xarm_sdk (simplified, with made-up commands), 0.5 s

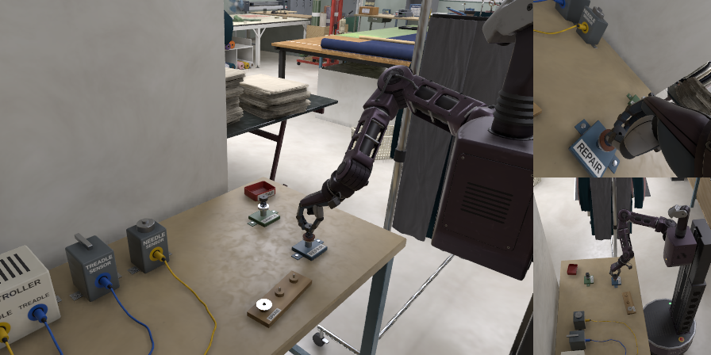R 452 -52 74, -1 0 -100, 99 11 -1, 10, tips 24 30 102, 21 53 104, 4 52 104, -8 34 49, -18 33 44. Base. Camera -49 740 667, 57 -69 -44, -76 -64 2
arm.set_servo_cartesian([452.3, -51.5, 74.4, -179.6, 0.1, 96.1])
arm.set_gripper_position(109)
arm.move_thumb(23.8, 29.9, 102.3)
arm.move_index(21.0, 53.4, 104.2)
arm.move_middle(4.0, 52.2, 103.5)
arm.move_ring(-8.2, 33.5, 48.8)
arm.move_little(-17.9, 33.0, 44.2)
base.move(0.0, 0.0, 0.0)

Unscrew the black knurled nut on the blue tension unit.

arm.set_servo_cartesian([452.5, -51.6, 76.3, -180.2, -0.1, 134.7])
arm.set_gripper_position(0)
arm.move_thumb(9.7, 58.3, 86.1)
arm.move_index(17.6, 39.7, 99.3)
arm.move_middle(4.3, 35.3, 94.4)
arm.move_ring(-8.2, 34.5, 47.3)
arm.move_little(-17.9, 34.1, 43.5)
